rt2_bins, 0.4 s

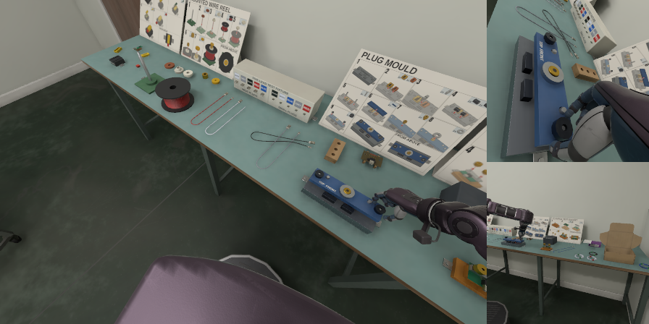R 441 -268 74, 0 0 -100, 79 62 0, 23, tips 12 15 104, 12 64 105, 6 37 62, -9 34 54, -18 33 49. Base. Camera 115 25 600, 51 22 -83, 40 -92 0

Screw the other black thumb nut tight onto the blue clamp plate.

0 128 128 128 128 128 128 198 129 131 129 128 124 128 128 128 128 128 128 128 129 128 129 128 128 128
